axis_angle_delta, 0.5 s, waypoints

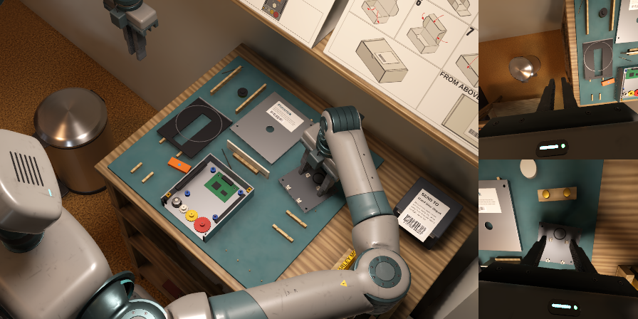R 650 -198 30, -4 8 -100, -20 -98 -7, 61. L 558 299 186, 0 0 -100, 1 -100 0, 17. Base. Camera -27 -510 1331, 40 32 -86, 67 -74 3

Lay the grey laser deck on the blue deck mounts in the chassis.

right position: 0.0 0.0 0.0; rotation: -0.34 -0.94 -0.03 0.1; gripper: 4.1
left position: 0.0 0.0 0.0
base: 0.0 0.0 0.0
